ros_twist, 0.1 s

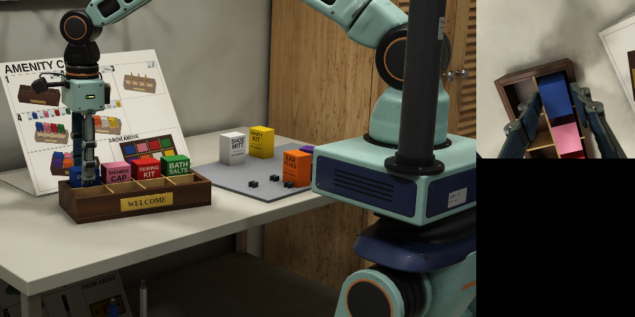R 581 304 946, 2 1 -100, 97 -25 1, 47. Base. Camera -745 1118 1389, 71 -66 -26, -68 -74 2

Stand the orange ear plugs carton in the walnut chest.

twist: {linear: {x: -0.011, y: -0.027, z: 0.120}, angular: {x: 0.00, y: 0.00, z: 0.00}}
gripper: {position: 0.047}
cmd_vel: {linear: {x: 0.000, y: 0.000}, angular: {z: 0.00}}
